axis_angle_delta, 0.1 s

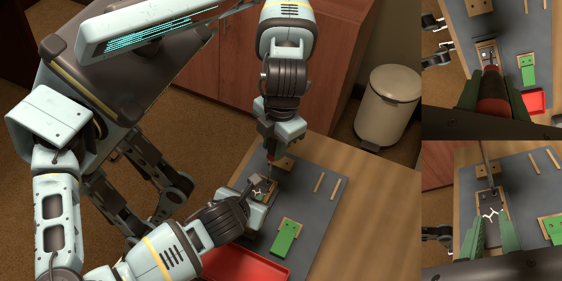R 464 -87 931, 2 79 -61, 100 -1 1, 20. L 475 -32 1051, 0 0 -100, 90 -45 0, 29. Base. Camera 652 -632 1821, -31 56 -77, 88 48 0

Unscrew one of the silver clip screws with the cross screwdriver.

right position: 0.0 -0.1 -0.3; rotation: -0.96 0.28 0.01 0.4
left position: 0.1 0.1 0.2; rotation: 0.00 0.00 1.00 17.9; gripper: 0.0
base: 0.0 0.0 0.0
